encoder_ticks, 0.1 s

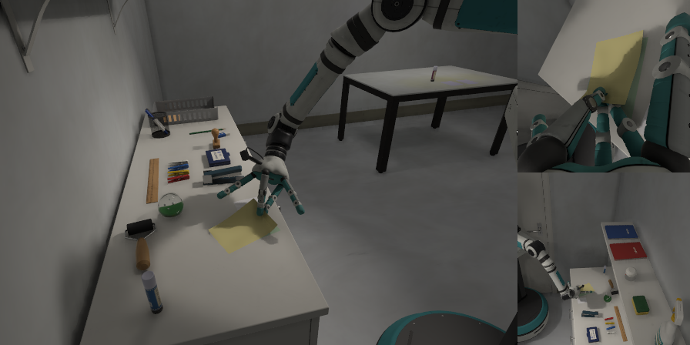R joints -3 74 71 59 63 40, 638 218 831, -15 75 -64, 13 -63 -77, 0, tips 0 -9 151, 110 -36 132, 6 6 151, -5 4 150, -108 -35 134. Torso joints 776. Camera 284 778 1309, 47 -74 -48, -85 -52 -3
2018,2893,2851,2715,2763,2498,0,0,-9,151,110,-36,132,6,6,151,-5,4,150,-108,-35,134,776

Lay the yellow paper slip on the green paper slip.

2018,2891,2852,2715,2763,2499,0,0,1,146,110,-36,132,1,1,148,-1,2,148,-109,-35,133,776
